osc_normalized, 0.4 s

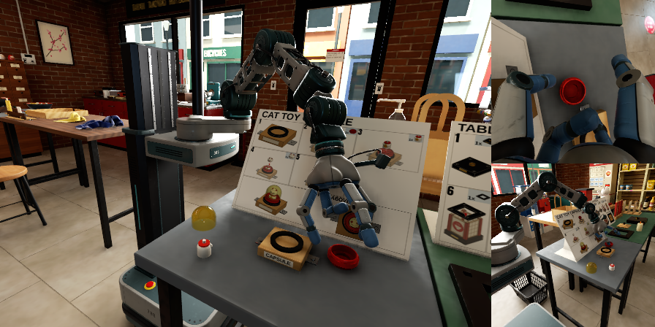R 654 -253 51, 31 -39 -87, -78 -63 0, 84, tips 0 -52 158, 93 0 158, 0 52 158, 24 0 98. Base. Camera 688 -718 324, -46 84 -30, 87 49 4

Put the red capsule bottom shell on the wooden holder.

[0.052, -0.071, -0.144, 0.000, 0.000, 0.000, -0.04, 0.000, 0.000, 0.000, 0.000, 0.000, 0.000, 0.000, 0.000, 0.000, 0.000, 0.000, 0.000, 0.000, 0.000, 0.000]
